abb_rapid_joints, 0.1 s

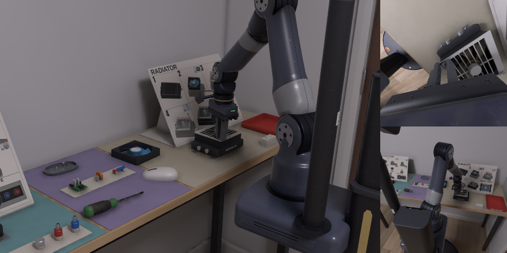R joints 23 30 103 0 47 -91, 413 -149 79, 0 0 -100, 92 -39 0, 16. Torso joints 491. Base. Camera -452 1210 692, 56 -76 -34, -80 -60 3
MoveAbsJ [23.1,30.3,102.8,0.3,46.9,-90.7], vmax, fine, tool0;
g_MoveTo 16.0;
Set_torso [491.5];
Set_base [0.0,0.0,0.0];

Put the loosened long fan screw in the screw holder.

MoveAbsJ [23.1,30.3,102.8,0.4,46.9,-60.9], vmax, fine, tool0;
Set_base [-0.1,0.1,0.0];
